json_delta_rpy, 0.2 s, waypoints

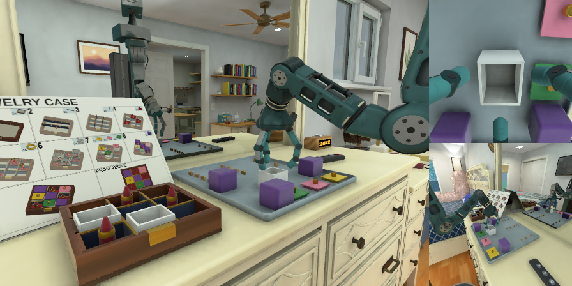R 421 60 78, 0 0 -100, -89 45 0, 74, tips 0 -45 153, 39 23 152, -39 23 152. Base. Camera -12 586 238, 79 -59 -15, -60 -80 -2

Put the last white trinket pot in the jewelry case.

{"arm": {"position": {"x": -0.1, "y": 1.0, "z": -6.1}, "thumb": {"thumb_x": 0.0, "thumb_y": 0.4, "thumb_z": 0.0}, "index": {"index_x": 0.2, "index_y": -0.1, "index_z": 0.0}, "middle": {"middle_x": 0.3, "middle_y": -0.4, "middle_z": 0.1}}, "base": {"forward": 0.1, "left": 0.0, "turn_left": 0.0}}
